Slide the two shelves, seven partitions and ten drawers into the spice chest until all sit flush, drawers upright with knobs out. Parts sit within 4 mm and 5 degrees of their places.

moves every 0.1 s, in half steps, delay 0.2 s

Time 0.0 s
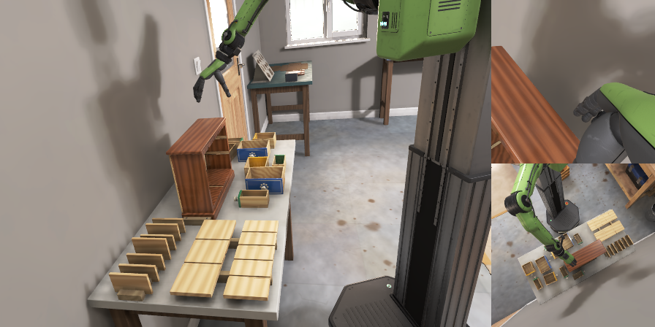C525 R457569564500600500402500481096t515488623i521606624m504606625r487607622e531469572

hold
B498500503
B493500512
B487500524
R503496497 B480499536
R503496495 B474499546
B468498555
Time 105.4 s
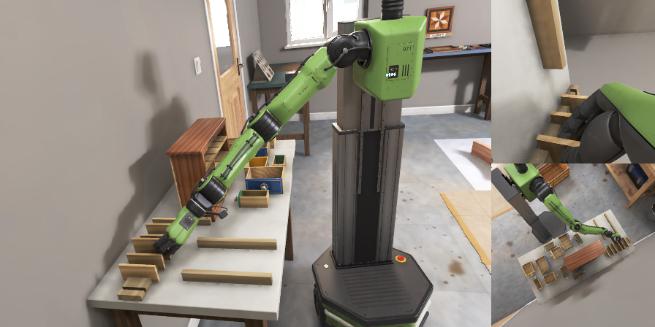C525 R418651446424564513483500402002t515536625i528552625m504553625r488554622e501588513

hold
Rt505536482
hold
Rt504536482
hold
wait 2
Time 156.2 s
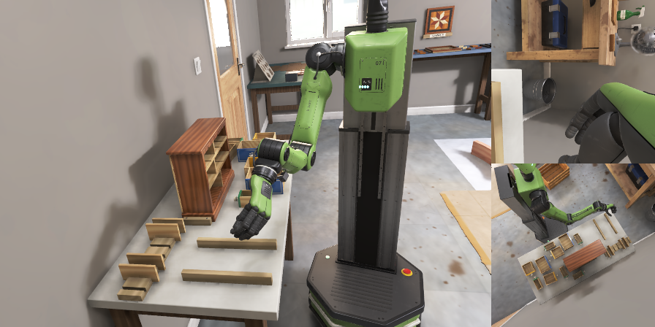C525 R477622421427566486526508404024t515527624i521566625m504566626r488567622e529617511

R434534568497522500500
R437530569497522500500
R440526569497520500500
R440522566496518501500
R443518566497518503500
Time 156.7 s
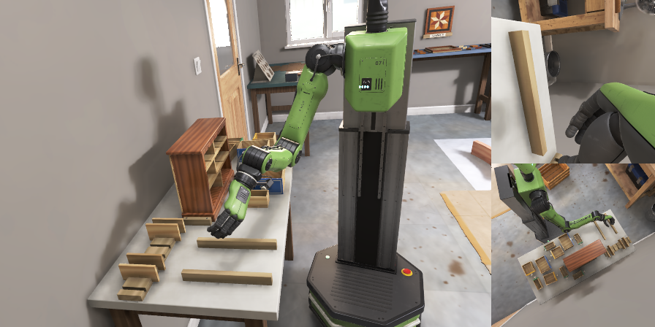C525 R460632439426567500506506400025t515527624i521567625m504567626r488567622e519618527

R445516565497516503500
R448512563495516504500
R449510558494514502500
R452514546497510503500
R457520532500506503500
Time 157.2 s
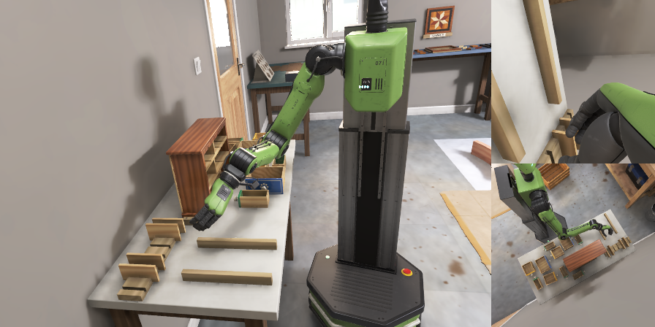C525 R445637457426566509490502401025t515527624i521567625m504567626r488567622e510615543

R465520518500504503500
R475518507
R487510503
hold
hold
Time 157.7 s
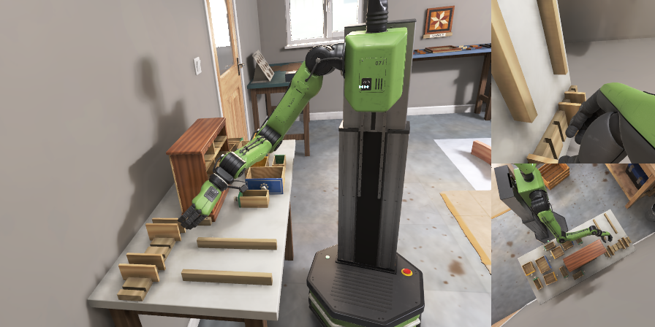C525 R435642465425565512484500401025t515527624i521567625m504567626r488567622e505612549

hold
R488510502
R475522504
R468530505500502500500
R465530505
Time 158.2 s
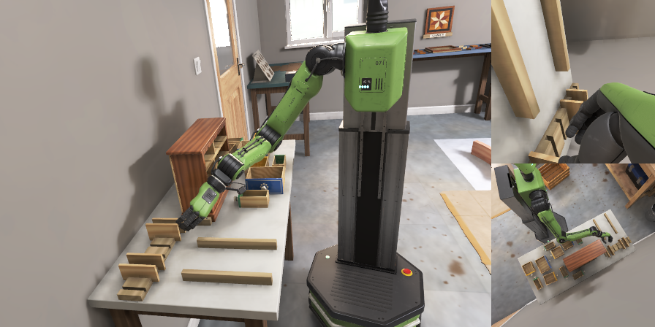C525 R433644466425565512484500401025t515527624i521567625m504567626r488567622e505612548

R468528505
R471526505500500503500
R474522503
R480516503
R490508503
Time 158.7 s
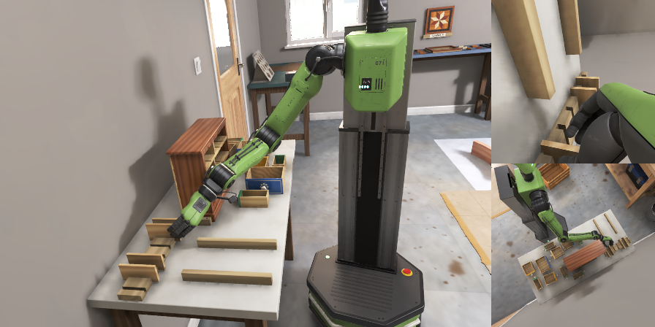C525 R424652467424564513483500401025t515527624i521567625m504567626r488567622e504611545

hold
R500500500
hold
Rt500504500i500496500m500495500r500495500
Rt500505500i500495500r500494500
Ri500495500m500494500
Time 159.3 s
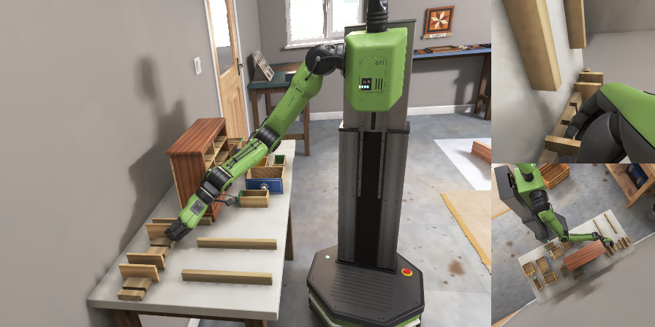C525 R422654467424564513483500401024t515527624i521567625m504567626r488567622e504611543

Rt500504500i500495500m500494500r500494500
Rt500504500i500495500m500494500r500494500
Ri500495500m500494500r500494500
Rt500504500i500495500m500494500r500494499
Rt500504500i500495500m500494499r500495499
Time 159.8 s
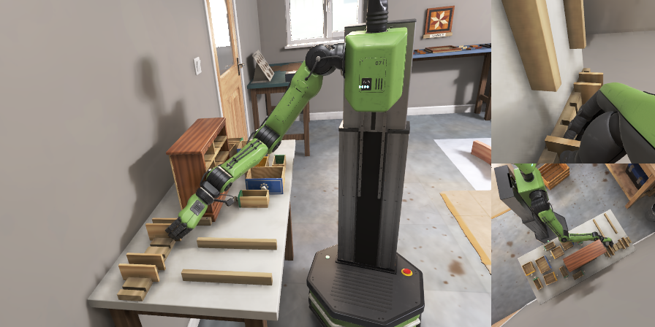C525 R422654467424564513483500401009t515534624i521559626m504557626r488557622e504611543

Rt500499500i500494500m500499499
Rt500507498i500496499m500497499r500495500
Rt502521492i499491495m500495497r500497500
Rt503533485i499486492m500491495r500495498
Rt504535483i499484491m500490494r501494497
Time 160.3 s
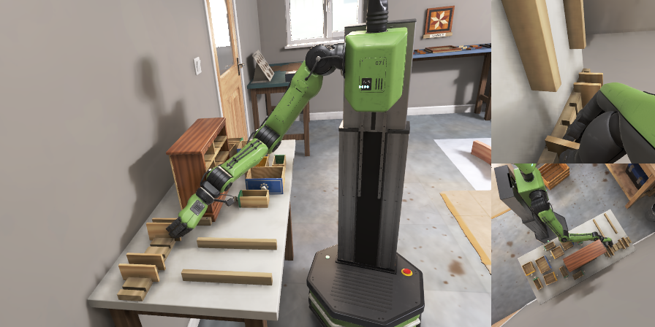C525 R422653467424564513483500401005t515533625i521553626m504553626r488551622e504611543

Ri499484492m501490495
hold
Rm501491496
Ri492485493
Rt504534484
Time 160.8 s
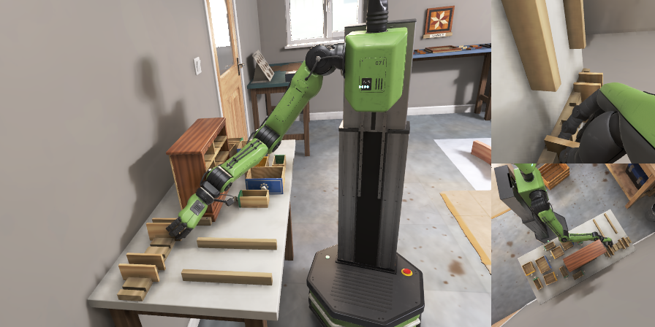C525 R422653467424564513483500401002t516535624i528552624m505552625r488551622e504611543

hold
Rt503534484
hold
R500500500t502534483r501495498
hold
hold
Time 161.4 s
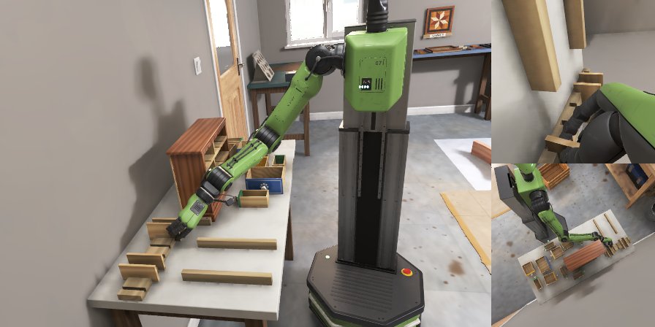C525 R422653467424564513483500401002t516535624i526552625m503552625r488551622e504611543

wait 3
R500496500
R500482500e500482500
R500464500e499464498
R500450500e497454500
R500446500e498454501
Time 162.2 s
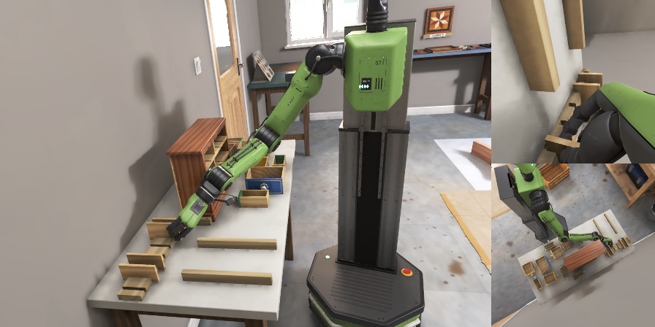C525 R422652467424564513483500401002t516535624i526553625m503552625r488551622e504610544

R498448501e498454501
R498460501e500456500
R500476500e502468496
hold
hold
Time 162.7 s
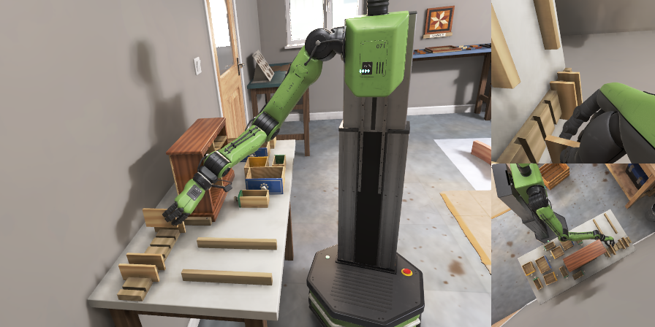C525 R422639467424564513483500401002t516535624i526553625m503552625r488551622e504597544

hold
hold
hold
R515498483502498499500
R531500462504494499500
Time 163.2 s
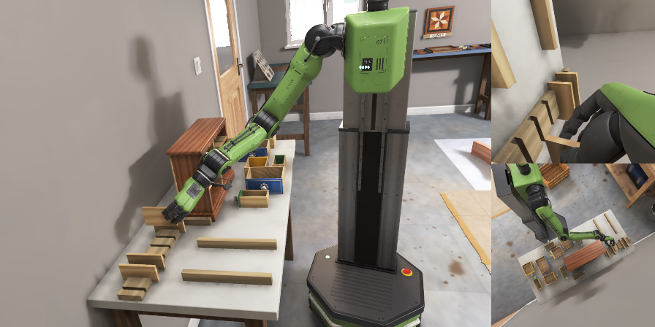C525 R422638467424564513483500401002t516535624i526553625m503552625r488551622e504596543

R549502440506488498500
R562500427506484498500
R573496416507482497500
R579494413507480497500
R585490414506480498500
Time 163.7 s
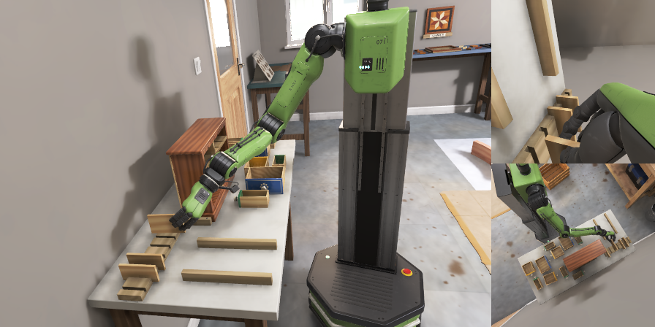C525 R431639456424565509491504400002t516535624i526553625m503552625r488551622e509598536

R587486417505478496500
R590484417503478497500
R593482421502478496500
R592478423502480496500
R593476428500478497500
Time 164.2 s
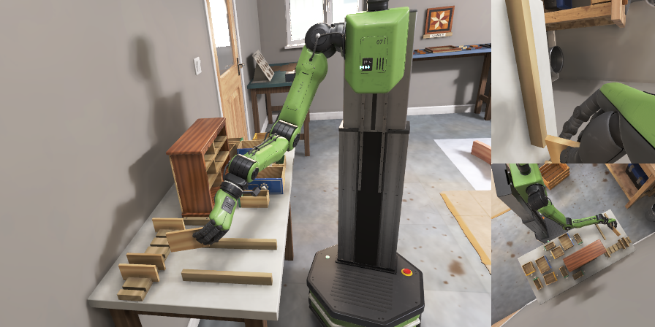C525 R454636432425567498511509401002t516535624i526553625m503552625r488551622e520601520

R597472432500478497500
R600470435499478496500
R599468438497480497500
R600468443496480495500
R596466451496480495500
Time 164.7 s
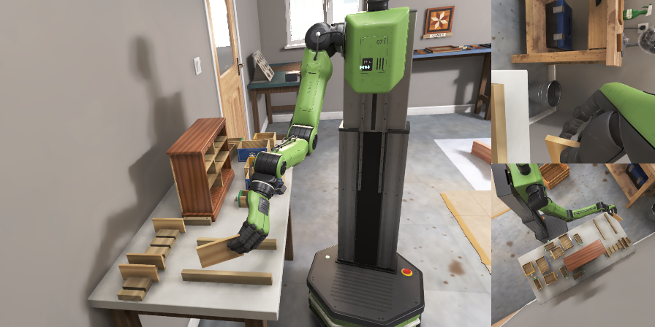C525 R479629412429569484531509405002t516535624i526553625m503552625r488551622e533601508

R587468458496482495500
R576472467496486495500
R564476474497488497500
R549482481497490497500
R533488487499494498500
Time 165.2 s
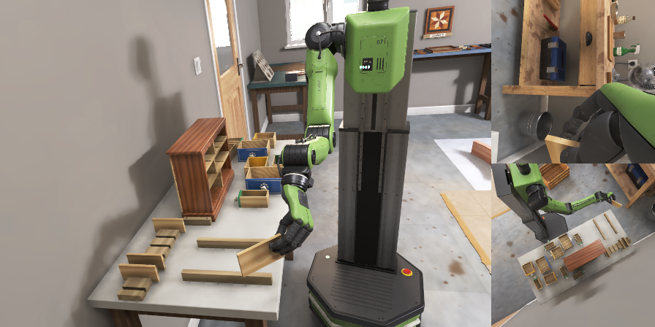C525 R503621399436571470546505411002t516535624i526553625m503552625r488551622e546599500

R518492493
hold
hold
hold
R502500499498500501500 B497500497
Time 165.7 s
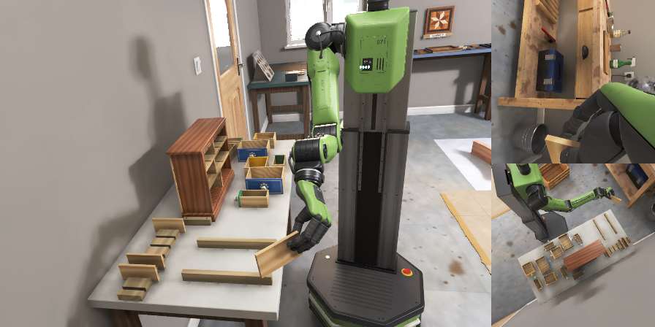C525 R511618396438571466551503414002t516535624i526553625m503552625r488551622e550598498

B490500490
R501500502500500500500 B479500478
R501496507 B468501466
R500494510 B458502455
B450502447
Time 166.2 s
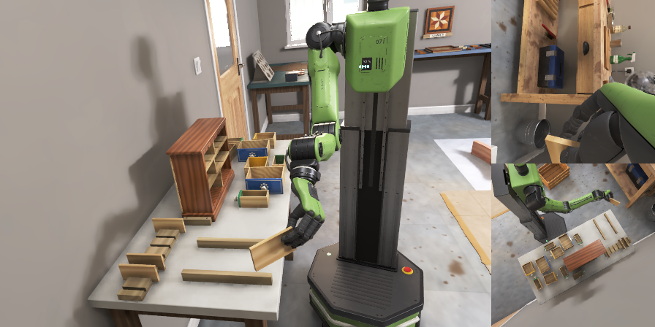C525 R507619405437571469547503412002t516535624i526553625m503552625r488551622e551598503

R501496504 B444503442
B439504436
B434504432
R501498502 B432504432
R501498502 B433504431
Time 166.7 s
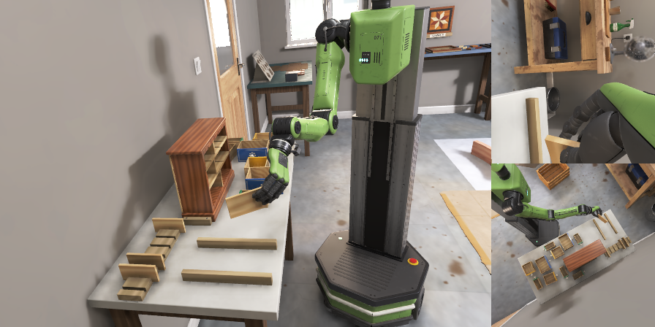C525 R493618455432571483527503404002t516535624i526553625m503552625r488551622e556598539

B436504433
R499502498500500500500 B440504438
B446503445
R500500497 B454503454
B463502463
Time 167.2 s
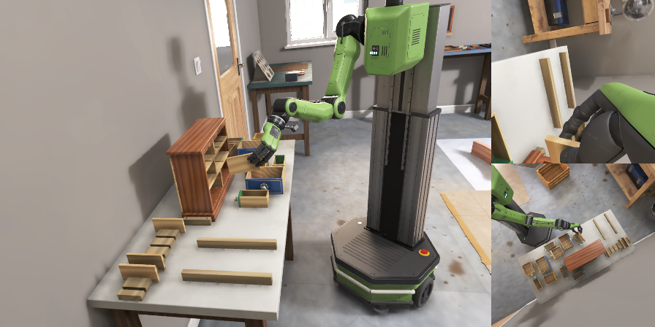C525 R492618516430571501502503400002t516535624i526553625m503552625r488551622e574598582

B473501474
R496504495 B484501485
R496504495
hold
hold
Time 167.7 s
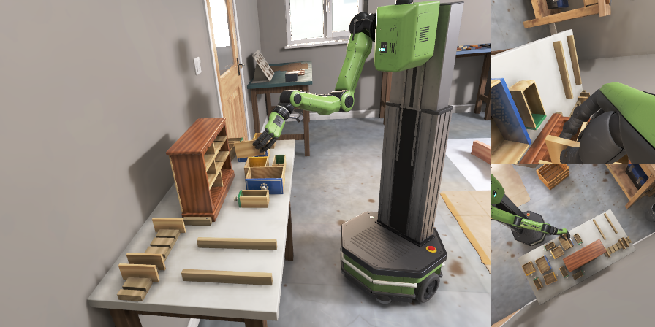C525 R497617541430571508491503400002t516535624i526553625m503552625r488551622e587598601

hold
hold
hold
hold
hold
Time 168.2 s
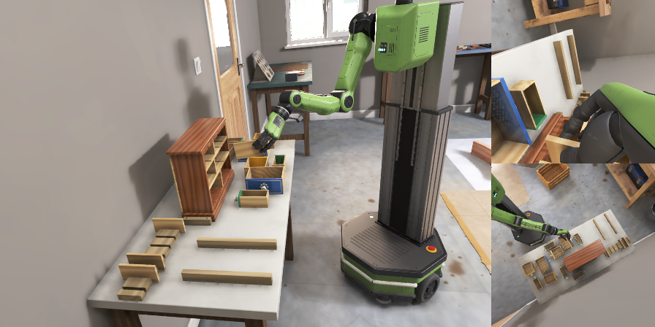C525 R496618541430571508491503400002t516535624i526553625m503552625r488551622e587598601

hold
hold
R490504500
R477512500501502502500
R473514501
R477512503503502500500
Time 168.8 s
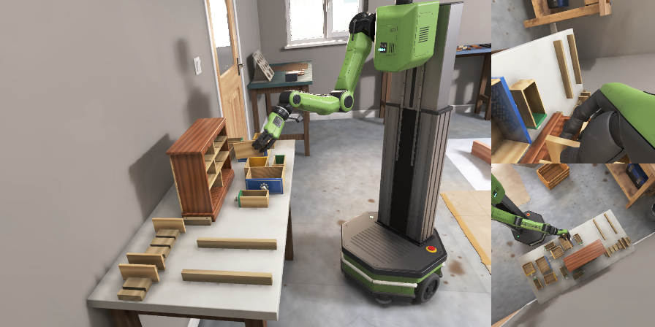C525 R495618541430571509491503400002t516535624i526553625m503552625r488551622e586598601

R488506502
hold
hold
hold
hold
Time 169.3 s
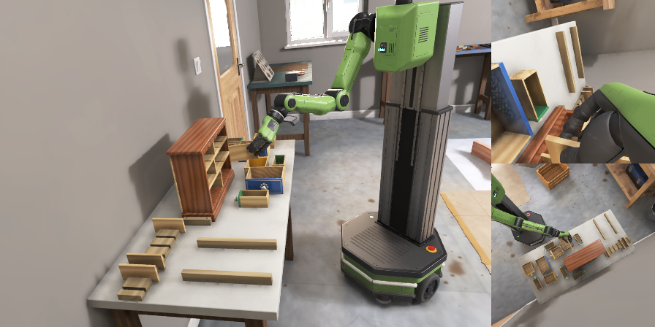C525 R490621541430571511490505401002t516535624i526553625m503552625r488551622e583596601

hold
R493500501
R484500500
R482500499503502500500
R482502499
R482500499
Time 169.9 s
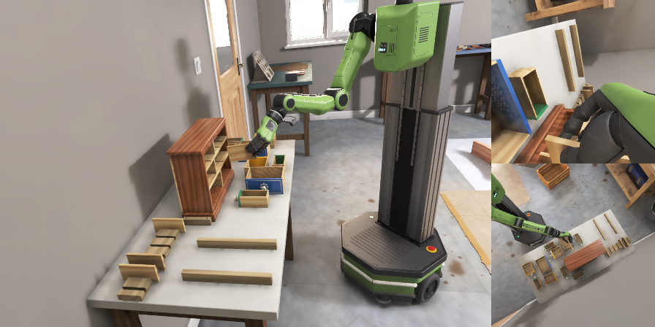C525 R489621541430570511489505401002t516535624i526553625m503552625r488551622e582595601

R483502501
hold
R497500500500500500500
hold
hold
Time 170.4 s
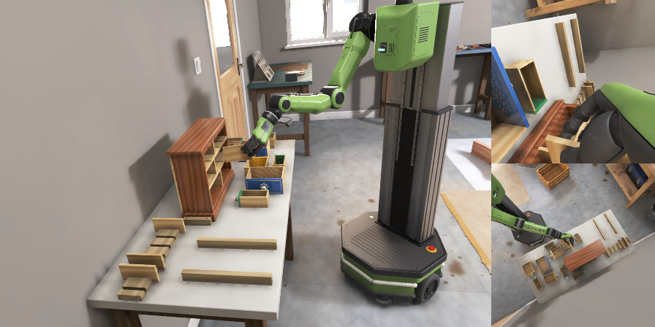C525 R485621541430570513488506401002t516535624i526553625m503552625r488551622e578593601

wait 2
R496500501
R493498501501500502500
R490496500
R490496500
R488498502500502500500
R488500502
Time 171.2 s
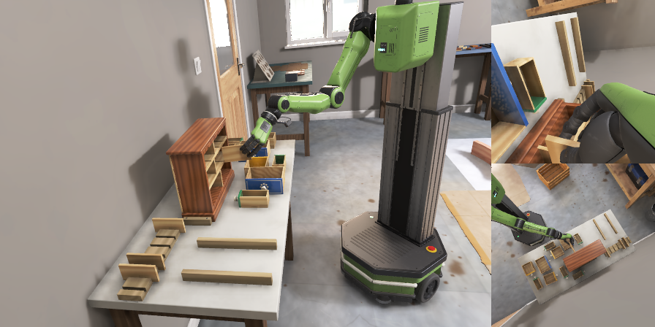C525 R483621541430570513488507401002t516535624i526553625m503552625r488551622e577592600

R490502500500500503500
R493506501499498506500
R493508503501498507500
R493506503501498507500
R491506502502498506500
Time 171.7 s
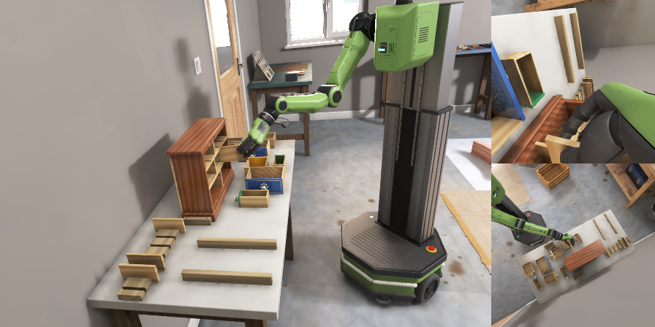C525 R481621542428568513488506401002t516535624i526553625m503552625r488551622e575591600

R490504500501498504500
R488502502501500504500
hold
hold
R500500500
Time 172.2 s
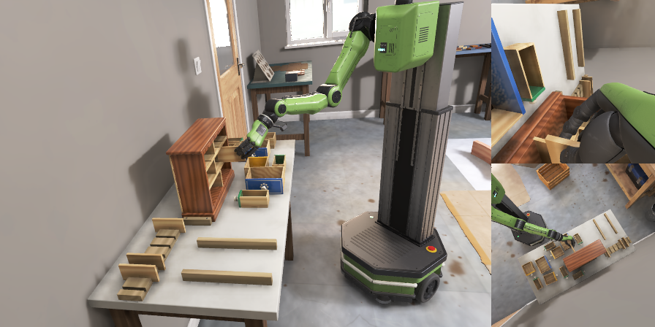C525 R478623542425565513488507401002t516536624i526553625m503552625r488551622e574591601

hold
hold
R490500500
R478500502500502500500
R473500504500504500500
R473500504
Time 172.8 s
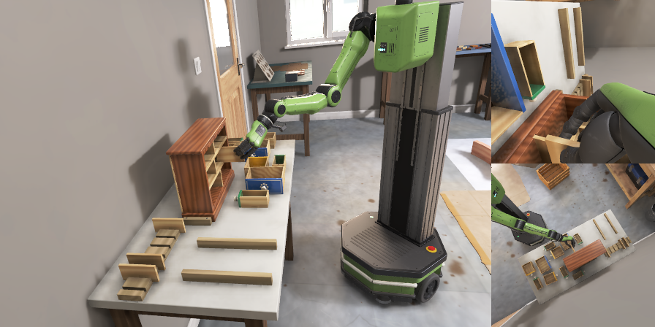C525 R477623542425564514488507401002t516536624i526553625m503552625r488551622e573590601

R473498504501502502500
R475500504501502502500
R477500503500502500500
R477498503500502500500
R478500505500502500500
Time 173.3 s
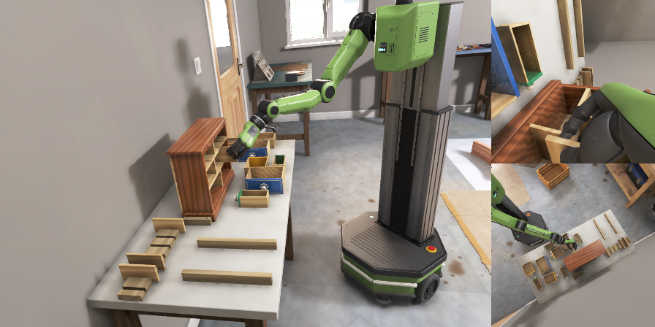C525 R469623544425564516485508401002t516535624i526553625m503552625r488551622e567584600

R480500503500502500500
R487498503
R494500502
hold
hold
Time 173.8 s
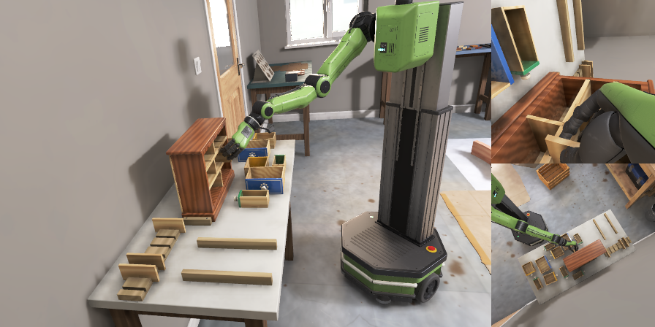C525 R464623544425564518483508402002t516535624i526553625m503552625r488551622e563578599

R501500502500500500500t504530486i494485493m501492496r501495498
Rt502514495i497493497m501496498r500498499
R500500500t500499500i500501500m500501500r500501500
Rt499499500i500502500m500502500r500502500
Rt499498500i501503500m500503500r500503500
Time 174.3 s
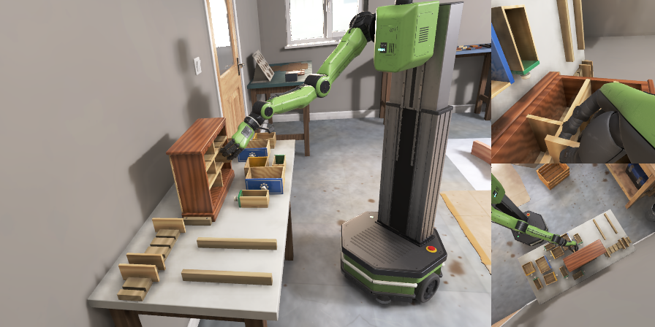C525 R464623544425564518483508402002t517535624i527553625m503552625r488551622e563578599

R503500500t500497500i501504500m500504500r500504500
R514500499t499494500i499508500m500510500r500507499
R530500496499498498500t499497500i497507501r500508499
R541500493499496498500t499500500i496505501m501506500r500508500
R543500493497496500500i497502500
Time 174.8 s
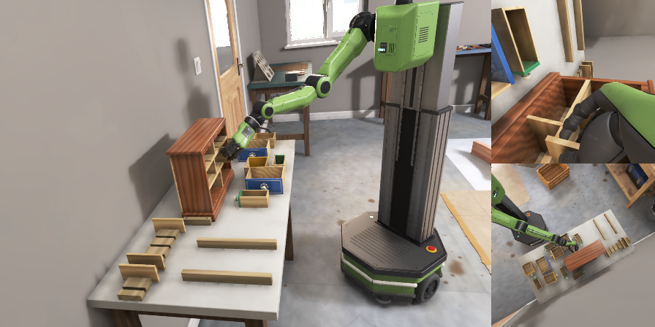C525 R465623544425564518484508402013t516530625i527558625m503558625r488556622e564580600

R535508505i497500500
R524518517i498500500
R515522522
R505520519501502502500i499500500
R490512513
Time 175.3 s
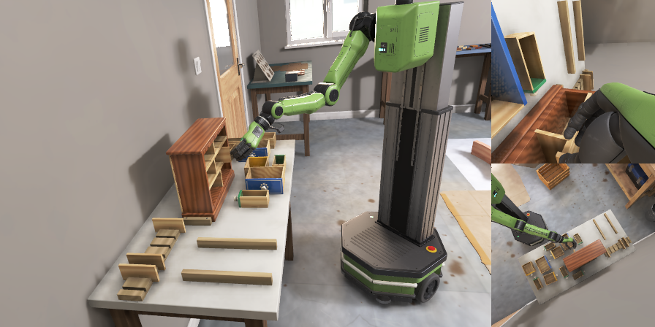C525 R475625544425564515486506401018t515530625i522563626m504563625r488564622e572590602

R478504508503502500500
R473500504
R474500503500502500500
R477500503500502500500
R477498503501502502500
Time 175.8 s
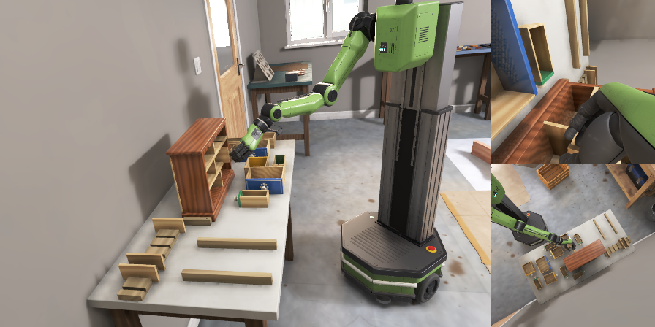C525 R472627548425564517484508402018t515530625i521563626m504563625r488564622e571589603

R477498503
R480500503500502500500
hold
hold
hold
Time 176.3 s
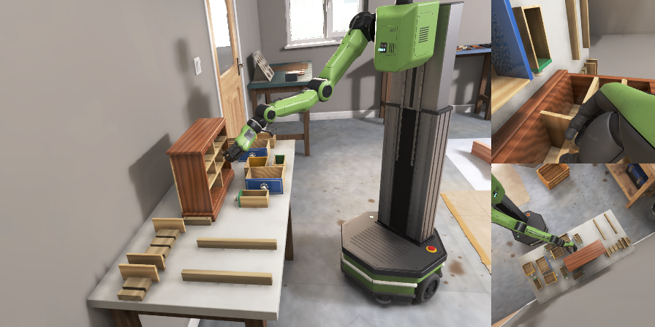C525 R466627549425563519482508402018t515530625i521563626m504563625r488563621e565583602

R510500500r499502500
R523500497499498498500
R536502494499496498500r499501500
R539500494
R535500495499498498500r500499500
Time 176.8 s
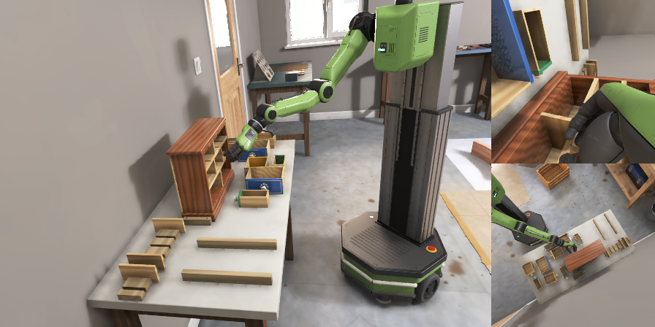C525 R468628549425564518483508402018t515530625i521563626m504563625r487564621e567586603

R527500496499498498500
R516500497
hold
hold
hold
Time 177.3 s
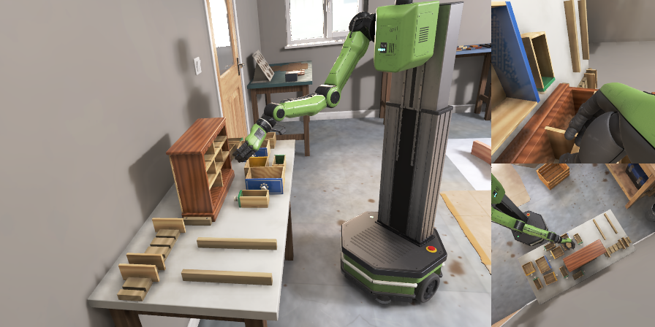C525 R476628547425564516485507401018t515530625i521563626m504563625r487564621e574592604

B502500503
B507500510
B514500519
B521500526
R496504495 B528500533
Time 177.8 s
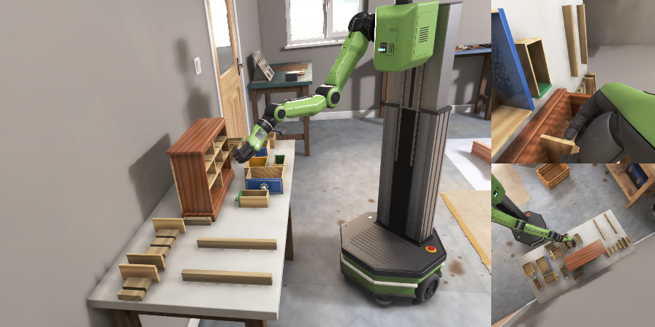C525 R477627541425564513488507401018t515530625i521563626m504563625r487564621e573592602

B534501541
R500502497 B540501549
B544501556
B548501563
R499502496500500500500 B551502570
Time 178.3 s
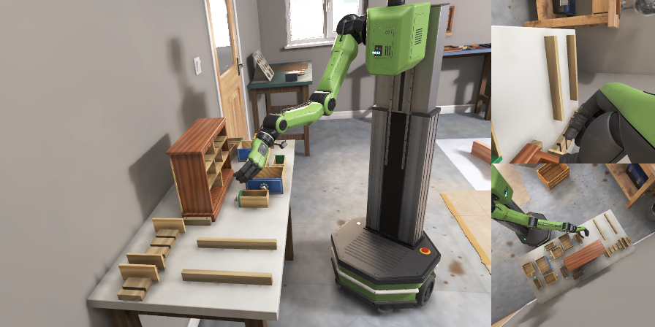C525 R478627498423564500506507400018t515530625i521563626m504563625r487564621e563592578

B552502574
R503498497 B553503577
B553503578
B552503577
B550502573
